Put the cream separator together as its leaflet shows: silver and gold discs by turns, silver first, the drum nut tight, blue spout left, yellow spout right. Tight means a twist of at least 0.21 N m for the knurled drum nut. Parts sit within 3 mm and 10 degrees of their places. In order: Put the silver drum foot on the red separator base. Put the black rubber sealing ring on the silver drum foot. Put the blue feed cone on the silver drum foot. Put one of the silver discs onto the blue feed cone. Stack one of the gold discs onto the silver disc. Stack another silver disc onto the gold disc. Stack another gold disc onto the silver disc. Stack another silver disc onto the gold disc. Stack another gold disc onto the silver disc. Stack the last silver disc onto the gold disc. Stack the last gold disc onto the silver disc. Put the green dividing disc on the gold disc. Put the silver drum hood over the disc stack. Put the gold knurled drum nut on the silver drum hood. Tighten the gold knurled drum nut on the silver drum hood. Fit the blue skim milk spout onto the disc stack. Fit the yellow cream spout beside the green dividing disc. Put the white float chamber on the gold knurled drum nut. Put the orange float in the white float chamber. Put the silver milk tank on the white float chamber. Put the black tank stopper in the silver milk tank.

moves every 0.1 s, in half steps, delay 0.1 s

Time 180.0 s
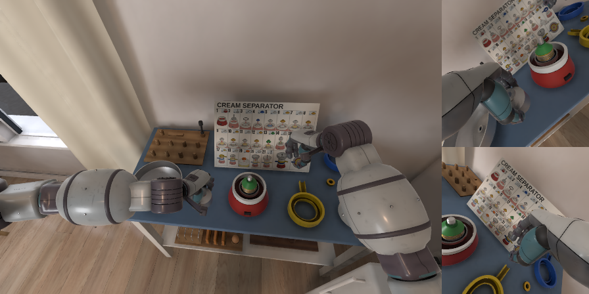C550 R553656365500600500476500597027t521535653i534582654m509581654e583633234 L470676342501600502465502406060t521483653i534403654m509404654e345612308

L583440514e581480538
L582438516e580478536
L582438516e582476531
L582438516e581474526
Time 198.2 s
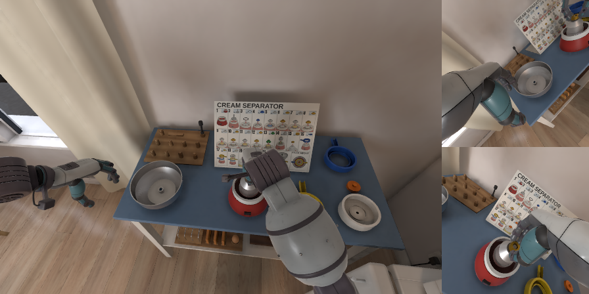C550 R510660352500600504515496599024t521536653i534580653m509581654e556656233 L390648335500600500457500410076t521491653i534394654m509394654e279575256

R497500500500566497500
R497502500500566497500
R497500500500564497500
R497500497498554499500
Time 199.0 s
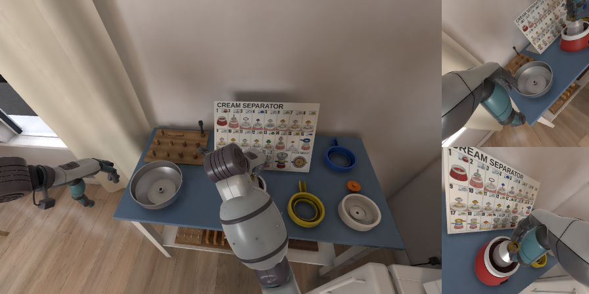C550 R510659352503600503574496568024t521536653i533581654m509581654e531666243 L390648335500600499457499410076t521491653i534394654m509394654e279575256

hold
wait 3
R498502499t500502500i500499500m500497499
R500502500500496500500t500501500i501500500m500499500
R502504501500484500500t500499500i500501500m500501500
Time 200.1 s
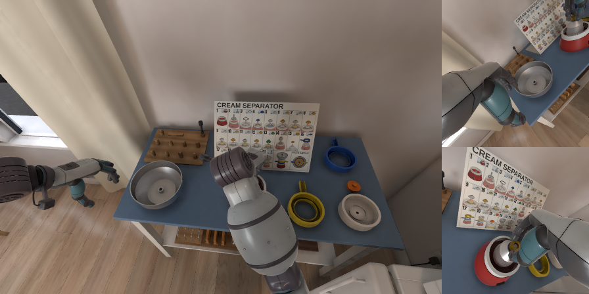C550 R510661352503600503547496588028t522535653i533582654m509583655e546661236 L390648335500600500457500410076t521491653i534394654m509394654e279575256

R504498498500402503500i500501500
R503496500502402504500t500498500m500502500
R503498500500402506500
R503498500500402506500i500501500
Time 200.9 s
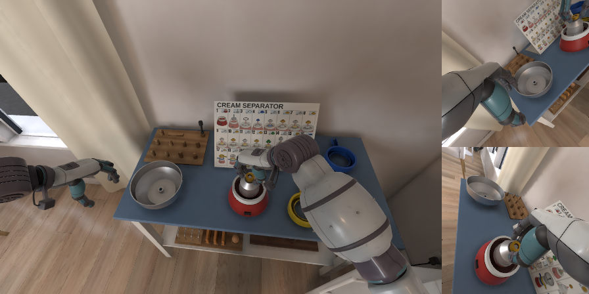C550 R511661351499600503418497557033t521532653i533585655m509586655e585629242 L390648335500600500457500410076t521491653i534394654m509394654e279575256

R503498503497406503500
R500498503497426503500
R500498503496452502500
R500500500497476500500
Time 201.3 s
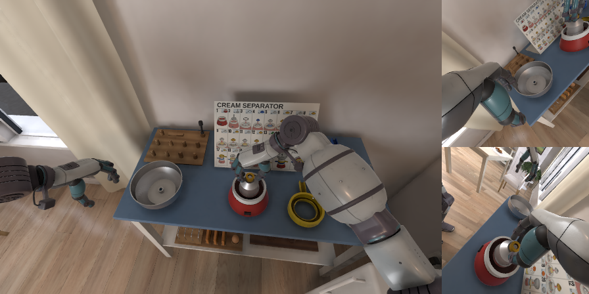C550 R511661352496600501400496501034t521531653i533585655m509586655e583627256 L390648335500600499457499410076t521491653i534394654m509394654e279575256

hold
hold
hold
hold
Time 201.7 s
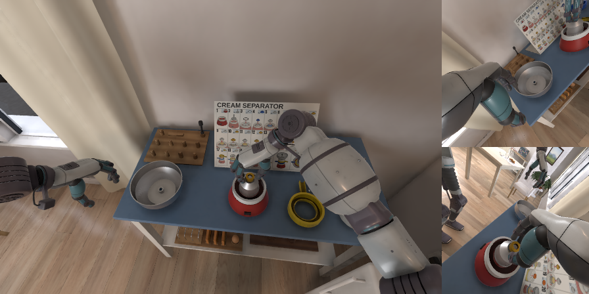C550 R511660352496600500400496494034t521531653i533585655m509586655e583626258 L390648335500600500457500410076t521491653i534394654m509394654e279575256

hold
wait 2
Rt500502501i500495500m500496500
R502500501500502500500t500504501i500494500m500494500
R500500503500504500500t500505500m500494500
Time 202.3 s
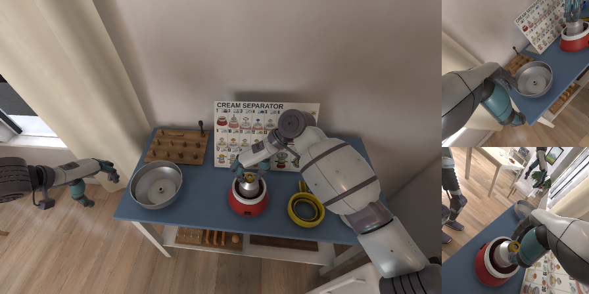C550 R511660352496600500400496495031t521532653i533582655m509583655e583626258 L390648335500600500457500410076t521491653i534394654m509394654e279575256

R500500500500508500500t500502500m500499500
R500500500500516500500t500507498i500496499m500497498
R500500500500528500500t501514496i499493498m499494497
R500500500501556498500t502515496i499493498m499493497
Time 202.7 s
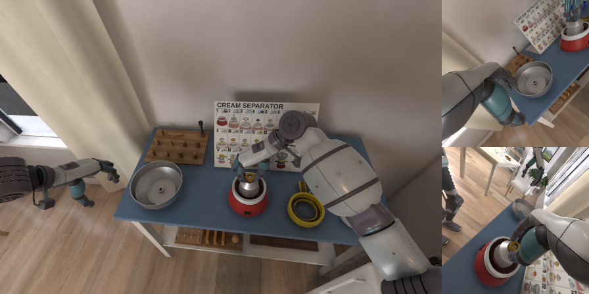C550 R511661352496600500400496504025t521534653i534579655m509580654e584627254 L390648335500600500457500410076t521491653i534394654m509394654e279575256

R500500497501582498500i499492498e516512421
R500500497503592500500
R498500499503594500500e489532424
R497500500503594500500
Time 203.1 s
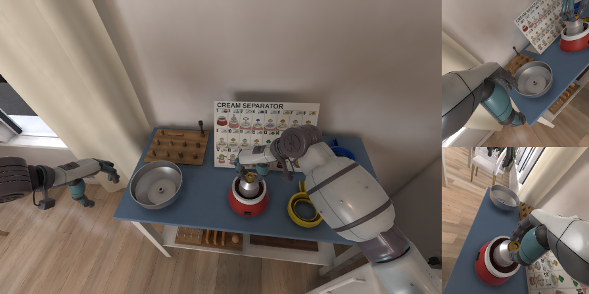C550 R511661352497600501419497559023t521536653i534578655m508580654e585631239 L390648335500600500457500410076t521491653i534394654m509394654e279575256

R497500500503596500500e443570450
R497500500503598500500t502513497i499493498m500495499
R497500500503598497500t503512497i499494498
R497500500501598496500
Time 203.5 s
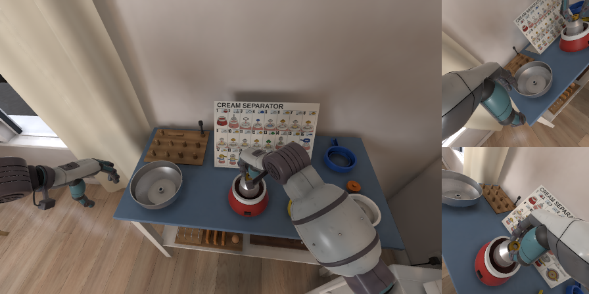C550 R510661352498600503478496597023t520536653i534578655m509580654e570647231 L390648335500600499457500410076t521491653i534394654m509394654e279575256

R499500502500598497500t503511497
R499500502500598497500t502510498
R496500502498596496500m500496499
R494500500498576496500
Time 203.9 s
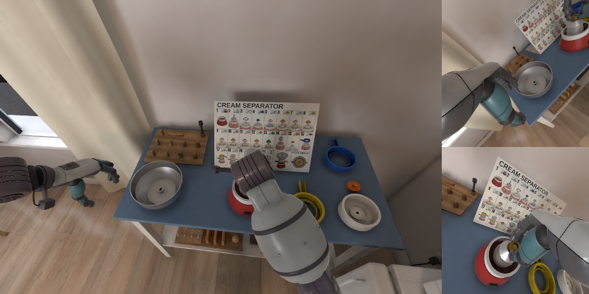C550 R511661352499600504540497592023t521535653i534578655m509579654e551659236 L390648335500600500457500410076t521491653i534394654m509394654e279575256

R496500502498552496500
R498500499498526496500t503510498
R498500499498510496500t503509498i498495499
Rm500497499
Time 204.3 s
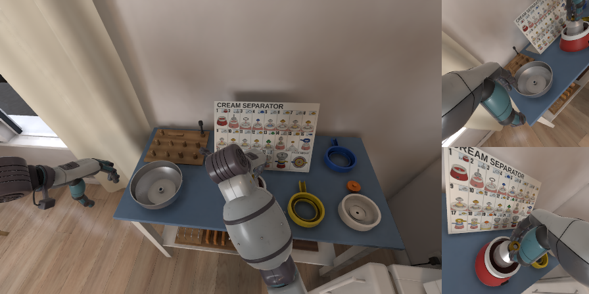C550 R510661352502600503574496568023t521535653i534578655m509579655e535665244 L390648335500600499457500410076t521491653i534394654m509394654e279575256

hold
Rt502507499i499495499
R500500500500498500500t501502500i500498500m500499500
R500500500500496500500t500499500i501500500m500500499
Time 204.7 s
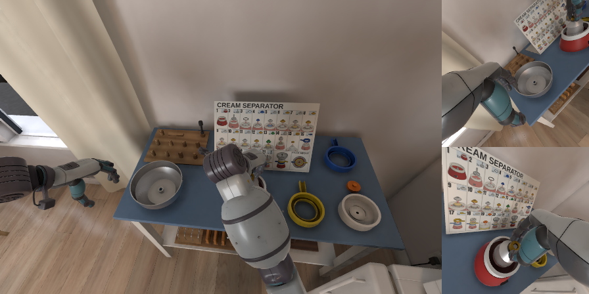C550 R510660352503600503574496567024t521535653i533579655m509580655e535665244 L390648335500600500457500410076t521491653i534394654m509394654e279575256

R500500500500484500500i500501500m500501500
R500502500499470502500t500499500
R501502498499444502500i499501500m500501500
R501500498500418500500t500497500i500503500m500503500e604458447
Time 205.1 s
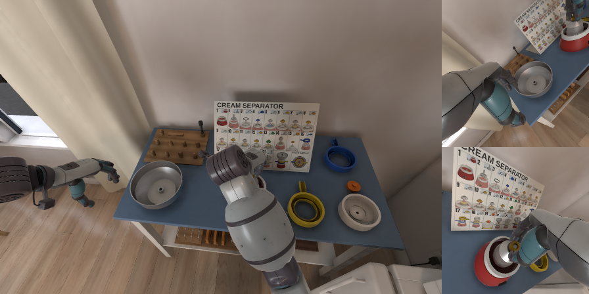C550 R510661352503600503561496579027t521533653i534580655m509581655e543663240 L390648335500600500457500410076t521491653i534394654m509394654e279575256

R504498498502406501500t500496500i500504500m500505500
R504498498502402504500t500497500i500504500m500504500
R504498498500402506500t500499500m500501500
R503498500499402504500
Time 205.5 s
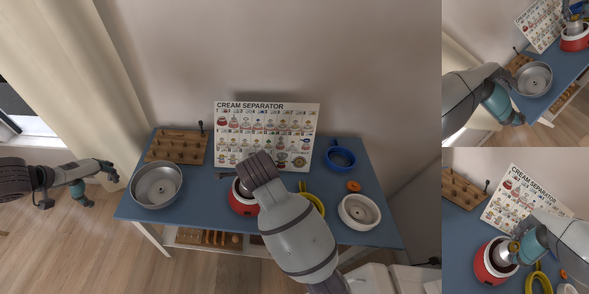C550 R510661352502600504496497600035t521530653i533585655m509586655e569647232 L390648335500600500457500410076t521491653i534394654m509394654e279575256

R502498501499402504500
R503498503500402506500t500501500i500500499e580412527
R504498501500404506500
R504498501499406504500e528452559
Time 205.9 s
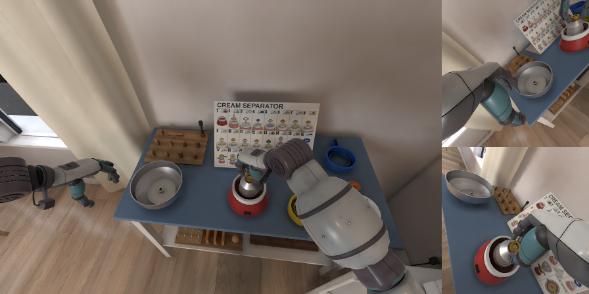C550 R510661352500600503438498578035t521530653i533585655m509585655e584632236 L390648335500600500457500410076t521491653i534394654m509394654e279575256

R503498503497406503500
R500500503497406503500
R502498504497422503500
R500498503497446503500
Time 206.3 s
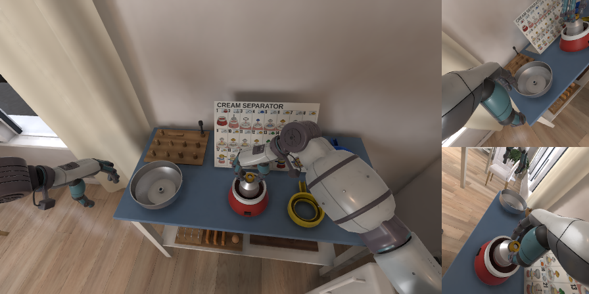C550 R511661352497600502401497512034t521531653i533585654m509585655e586624254 L390648335500600500457500410076t521491653i534394654m509394654e279575256

R500498500497472500500
R500498500497490500500
hold
R500500500
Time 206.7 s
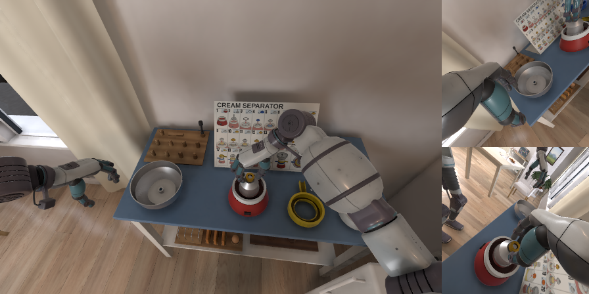C550 R511660352496600500400496494034t521531653i533585654m509585655e584624258 L390648335500600500457500410076t521491653i534394654m509394654e279575256

hold
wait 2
R500502500500502500500t500504500i500498500m500497500
R501502498t500506500i500496500m500495500
R501502498500504500500m500495500
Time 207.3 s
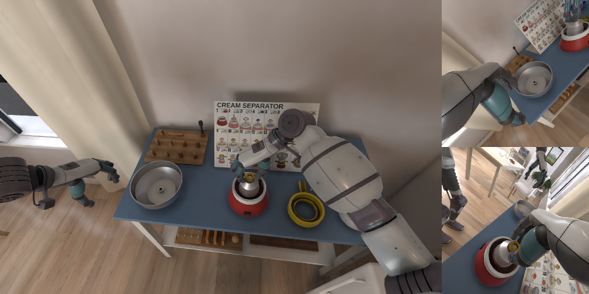C550 R511661352496600500400496495031t521533653i533584654m509583655e585624258 L390648335500600500457500410076t521491653i534394654m509394654e279575256

R500500500500508500500t500500499i500496500m500496500
R498500499500516500500t501505499i500499500m500498499
R498500499501528498500t501514497i499496499m500494498e507506471
R500500497501556498500t502522494i499493498m500491496
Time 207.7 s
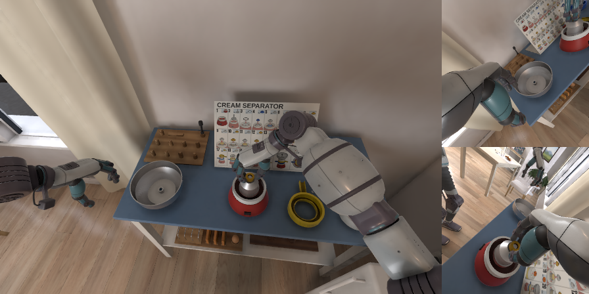C550 R511661352496600500400496501026t521534653i533580654m509580655e585624256 L390648335500600499457500410076t521491653i534394654m509394654e279575256

R500500497500582500500i499492498
R500500497502592501500e511510417
R497500497503594500500t502516496i499493498
R496500499503594500500t502515496e474546438
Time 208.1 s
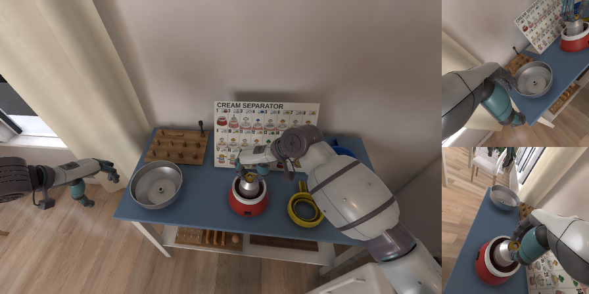C550 R511661352497600501414497552022t521537653i533580654m509580654e588625243 L390648335500600500457500410076t521491653i534394654m509394654e279575256

R497500500503594500500t502514496i499494498m500492497
R497500500501594498500i499495499m500493498e424588468
R497500500503596497500t502514497
R497500500503598497500m499493498
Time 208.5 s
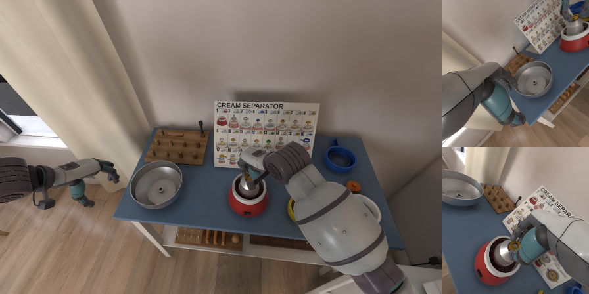C550 R511661352498600503467497594023t521537653i533580654m509580654e579638233 L390648335500600500457500410076t521491653i534394654m509394654e279575256

R496500502500600497500t501513497
R496500502500600497500t501512497i500495499m499494498
R497500503498598496500t501510497i500496499
R496500502498578496500
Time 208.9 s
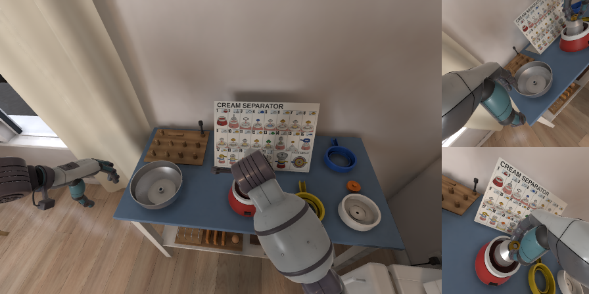C550 R510661352500600504547497588023t522537653i534580655m509580654e547661239 L390648335500600500457500410076t521491653i534394654m509394654e279575256

R496500502498554496500t501509498i499497499m500495499
R499500502498528496500t501510498
R500500500498510496500m500495498
Rt501509498
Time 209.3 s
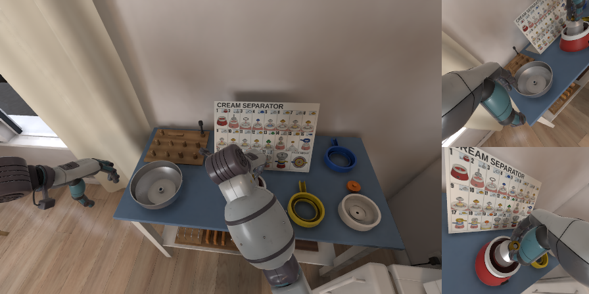C550 R510661352502600503574496568023t521536653i533580654m509580655e538664244 L390648335500600500457500410076t521491653i534394654m509394654e279575256

Rt501507498i500498499m500496498
Rt501506499m500497499
Rt500502500i500499500m500499500
R500500500500498500500t500500501i500500501m500500501
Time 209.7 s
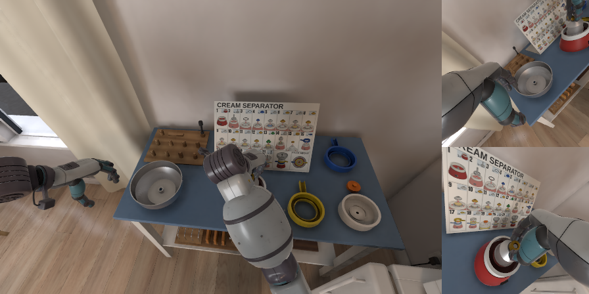C550 R510661352503600503574496567024t521536654i534580654m509581655e538664244 L390648335500600500457500410076t521491653i534394654m509394654e279575256

R500500500500486500500t500500499i500501500m500501500
R500502500500472500500t500500499
R503502500500446500500t500499499i500501499m500501499e573474462
R504500498499420502500t500498500i500503500m500502500
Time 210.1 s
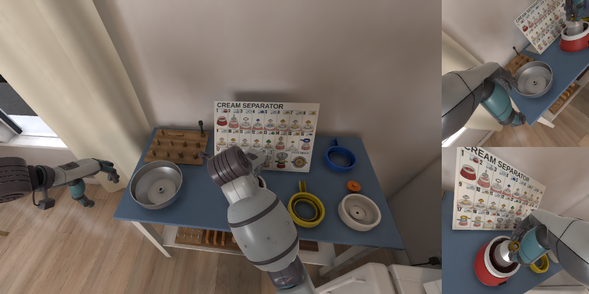C550 R510661352503600503557496582027t521534653i534581654m509582655e546661241 L390648335500600499457500410076t521491653i534394654m509394654e279575256

R504498498500406503500t500495500i500504500m500505499
R504498498502402504500i500502500m500503500
R501500498502402504500
R501498498500402506500t500499500
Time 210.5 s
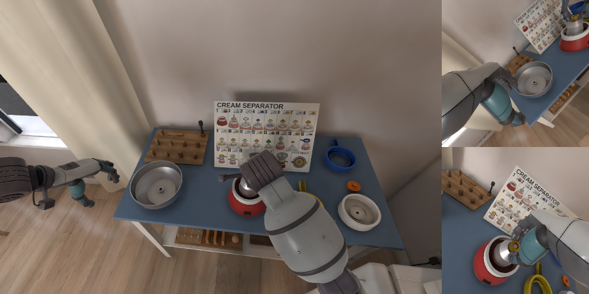C550 R510661352502600503498497600035t521530653i534584654m509586654e565650234 L390648335500600500457500410076t521491653i534394654m509394654e279575256

R503498500500404506500t500501500i500501500
R504498501499406504500
R504498501499408504500e554424542
R505498504499410504500
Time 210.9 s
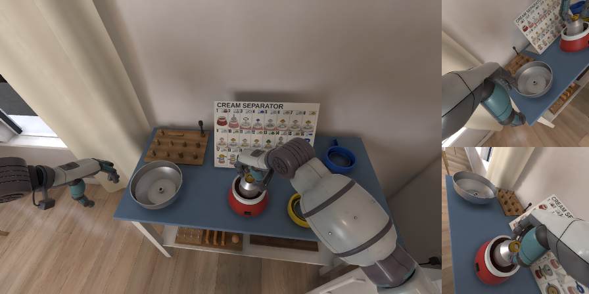C550 R511661351499600503427498569035t521531653i534585654m509586655e589625239 L390648335500600500457500410076t521491653i534394654m509394654e279575256

R503500503499410504500e504476565
R503500503497406503500
R500498503497416503500
R499496504497440503500
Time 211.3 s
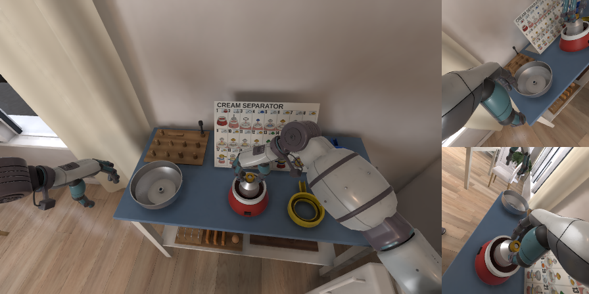C550 R511661352497600502401496510035t521531653i534585654m509586655e588622253 L390648335500600500457500410076t521491653i534394654m509394654e279575256

R500500500496464502500
R498498499497484500500
hold
hold
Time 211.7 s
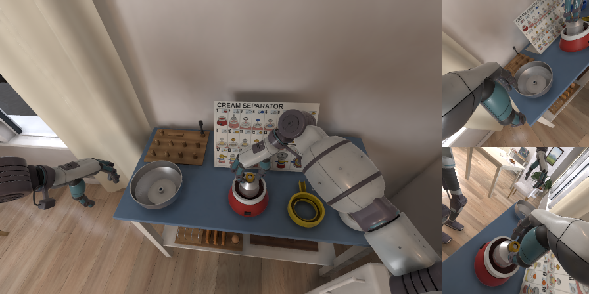C550 R511661352496600500400496494035t521531653i534585654m509586655e586622258 L390648335500600500457500410076t521491653i534394654m509394654e279575256

hold
hold
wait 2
R503502500500502500500t500503500i500498501m500496500
Rt500505500i500497501m500495500
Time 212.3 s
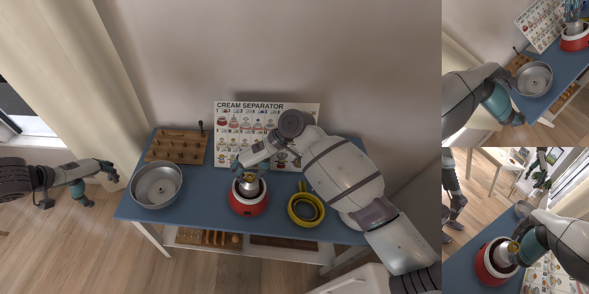C550 R511661352496600500400496494033t521531653i534585654m509585655e586622258 L390648335500600500457500410076t521491653i534394654m509394654e279575256

R500502500500504500500i500496500m500495500
R500500500500508500500t500504500i500494500m500499500
R500500500500516500500t500504499i499497499m500498499
R500500500500528500500t501513496i499494498m500493497
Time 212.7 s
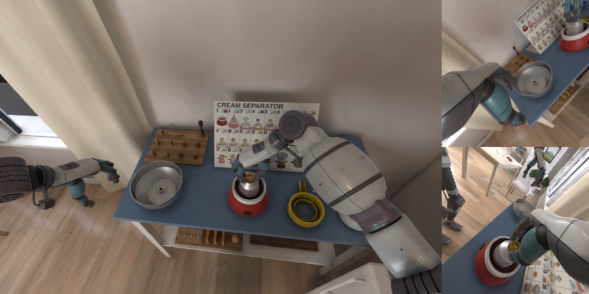C550 R511661352496600500400496501026t521535653i534580655m509582655e587622256 L390648335500600500457500410076t521491653i534394654m509394654e279575256

R500500500501556498500t502518494i499492497m500490496
R498500499501582498500t502514496i499494498m500493497e522498423
R500498497503592500500t502514496i499493498m500492497
R498498499504590501500t503518495i498491498m499490497e502518428
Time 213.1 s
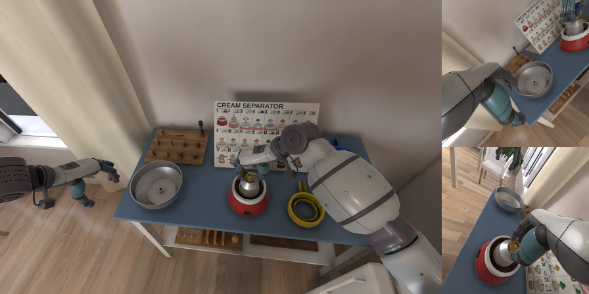C550 R511661352497600501414497552023t521537652i534579654m509580654e591622243 L390648335500600500457500410076t521491653i534394654m509394654e279575256

R497498500503588500500t503520494i498490497m499489496
R497498500503588500500e460562455
R497500500503592500500t503519495m500490497
R497498500501596498500i499492498m500491497
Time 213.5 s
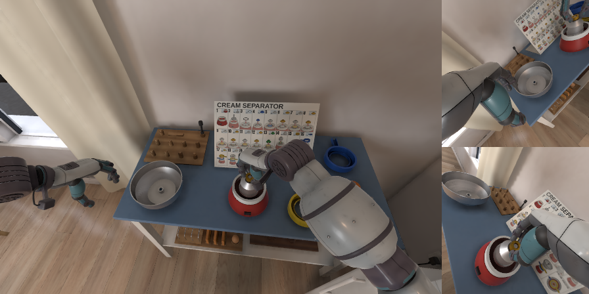C550 R511661352497600503464496593022t520537652i533579654m509580654e583634233 L390648335500600499457500410076t521491653i534394654m509394654e279575256

R499498502501598496500e391602506
R499500502501598496500t504517495
R497500503501598496500t503515496i499493498m500492497
R497500503498598496500t503514496
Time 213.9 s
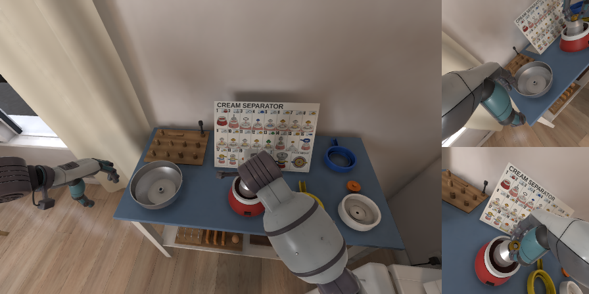C550 R511661352499600504526496596022t521537653i534579654m509580654e566650234 L390648335500600500457500410076t521491653i534394654m509394654e279575256

R496500502498584496500t502511497i499495499m500495498
R496500502498560496500e428528549
R499498502498534496500m499494498
R500500500t503513497
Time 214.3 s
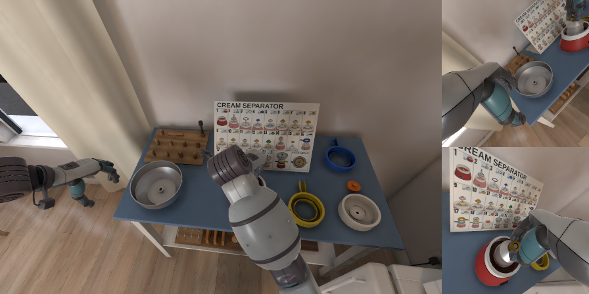C550 R510661352502600503573496568023t521536653i534579654m509580654e542662244 L390648335500600499457500410076t521491653i534394654m509394654e279575256

hold
hold
Rt502508499i499497499m500496499
Rt501504499i500498499m500498499
R500500500500496500500t500500499i501500500m500500499
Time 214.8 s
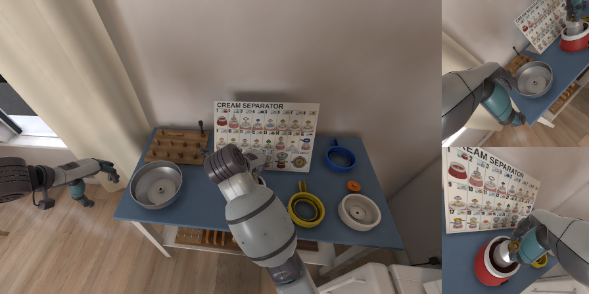C550 R510661352503600503574496568024t521536653i534580654m509580655e542662245 L390648335500600500457500410076t521491653i534394654m509394654e279575256

R500500500500484500500t500500499i500501500m500501500
R500500500500468500500t501500500
R503500500500440500500t500499500i499501500m500501500
R504500498499416502500t500499500i500502500m500502500
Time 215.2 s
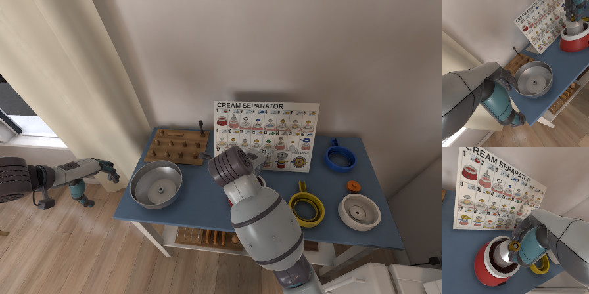C550 R510661352503600503554496584027t522534653i534581654m508581655e551658241 L390648335500600499457500410076t521491653i534394654m509394654e279575256

R504500498500404503500t499497500i500504500m500504500e627428446
R504500498502402504500i500503500m500503500
R503498500502402504500
R503496500500402506500i500501500
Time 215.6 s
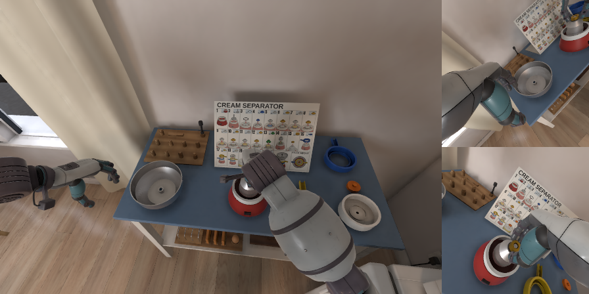C550 R511662352502600503485497599033t521531653i534584655m508585654e577641234 L390648335500600500457500410076t521491653i534394654m509394654e279575256

R503498500500406506500
R503498500499410504500e567412527
R503498503499412504500
R503500503499412504500e519458554
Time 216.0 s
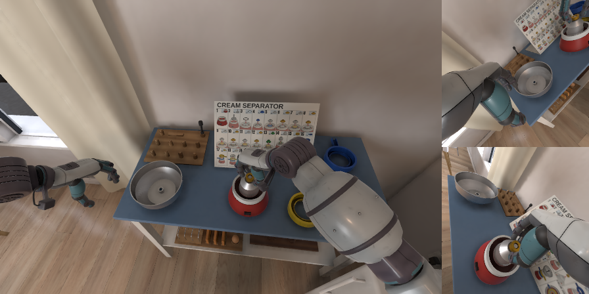C550 R511661352499600503426497568034t521531653i534585655m508585654e592621240 L390648335500600500457500410076t521491653i534394654m509394654e279575256

R503500503497410503500
R500500503497406503500e479502579
R500498503497418503500
R499498502497440503500
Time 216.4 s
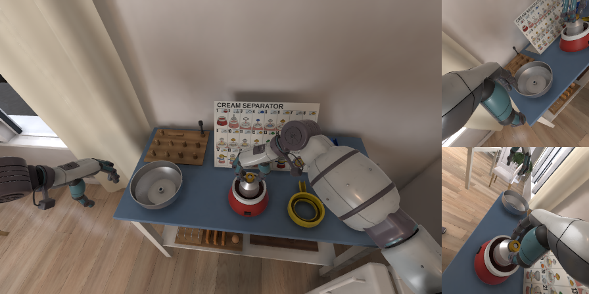C550 R511661352496600502401496509034t521531653i534585655m508585654e589620254 L390648335500600500457500410076t521491653i534394654m509394654e279575256

R500498500497466500500
R498500499497486500500
hold
hold
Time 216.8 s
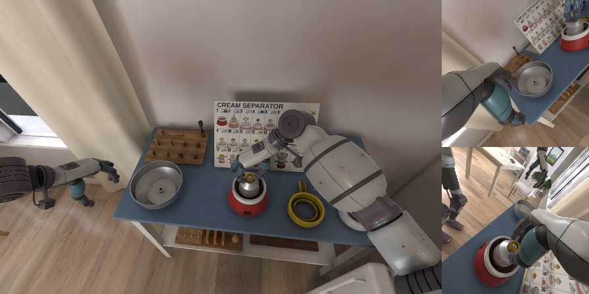C550 R511661352496600500400496494034t521531653i534585655m508585654e587620258 L390648335500600500457500410076t521491653i534394654m509394654e279575256

Rm501500500
R500500500500502500500t500503500i500496500m501496500
R500500500500504500500t500504500i500495500m500495500
R500500500500504500500i500495500m500495500
R500500500500506500500t500503500i500496500m500497500
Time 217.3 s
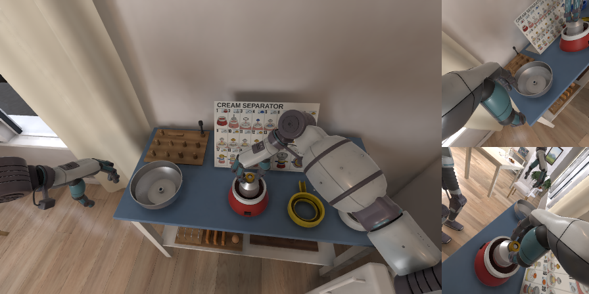C550 R511661352496600500400496496027t521533653i534581655m509581655e587620258 L390648335500600500457500410076t521491653i534394654m509394654e279575256

R500500500500516500500t501506499i499497499m500497499
R501500498500528500500t502513497i499495498m499494497
R501500498500556500500t502515496i499494498m499493497
R501500498501582498500t502515496m500493497
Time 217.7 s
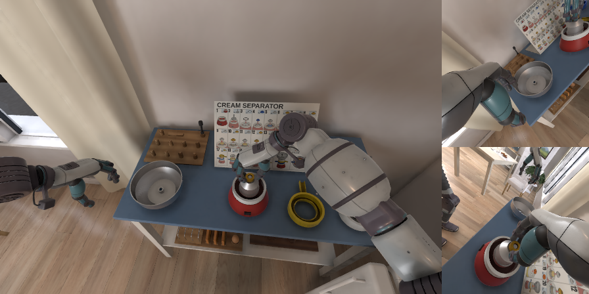C550 R511661352496600500400496507024t521535653i534579654m509580654e589620255 L390648335500600499457500410076t521491653i534394654m509394654e279575256

R498500499503592500500t502516496i499492498m500492497e510514421
R497500497503590500500t502518495m500491497e479552423
R498500499502590501500t501517495e463566433
R497500500503590500500
